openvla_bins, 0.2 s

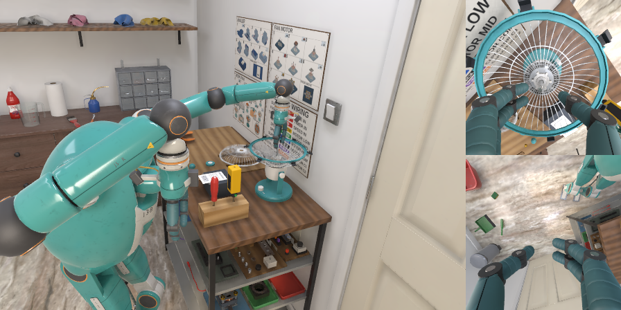R -115 148 670, -3 90 44, -4 -44 90, 28, tips 0 -23 146, 12 22 147, -12 22 146. L 194 -56 1395, -3 89 45, -38 41 -83, 46, tips 0 32 145, 12 -31 146, -12 -31 147. Base. Camera 821, 3 -90 -44

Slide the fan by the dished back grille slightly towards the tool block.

128 128 128 128 128 128 56 128 128 128 128 128 128 128 128 128 128 126 127 128 128 128 93 128 128 128 128 128 128 128 128 128 128 128 128
